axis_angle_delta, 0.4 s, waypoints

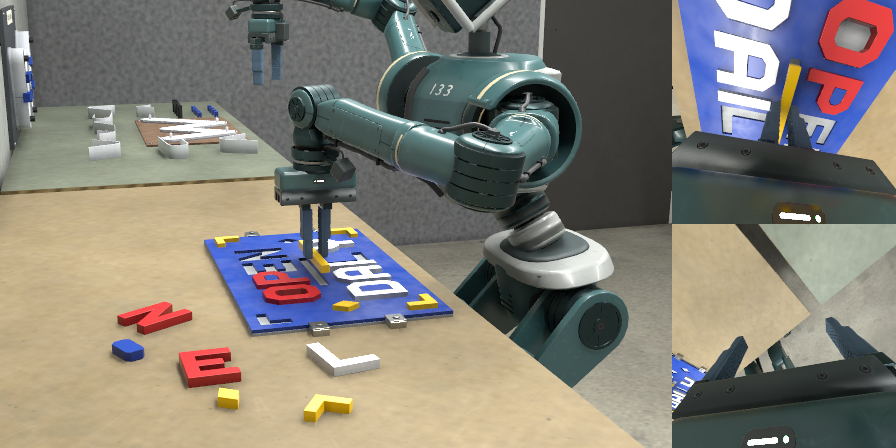R 301 -474 230, 0 0 -100, -51 -86 0, 110. L 379 222 44, 0 0 -100, 100 -1 0, 12. Base. Camera 711 1513 422, -26 -93 -25, -96 27 0

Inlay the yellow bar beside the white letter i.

right position: 0.0 0.0 0.0
left position: 0.2 0.4 -0.5; gripper: 0.7
